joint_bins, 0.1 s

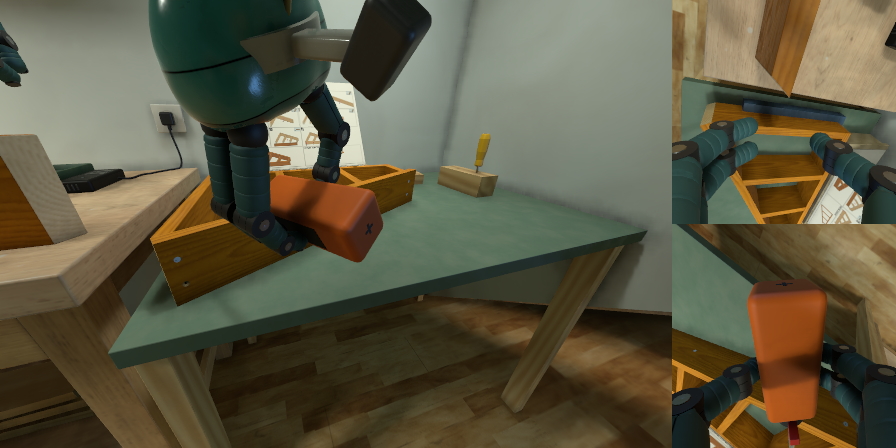R joints 113 28 -82 118 -104 96 150, 383 25 167, 43 -12 -89, -71 56 -42, 35, tips 0 -23 144, 12 29 147, -12 29 147. L joints 129 97 -101 113 -81 75 70, 480 353 291, 35 1 -94, 81 49 31, 44, tips 0 31 145, 12 -30 147, -12 -30 147. Torso joints 458. Base. Head 0 25. Camera 198 0 236, 91 0 -42, 0 -100 0

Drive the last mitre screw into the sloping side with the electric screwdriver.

128 128 128 128 128 128 128 40 128 128 128 128 128 128 128 128 128 128 128 128 128 128 128 128 88 128 128 128 128 128 128 128 128 128 128 149 117 132 128 128
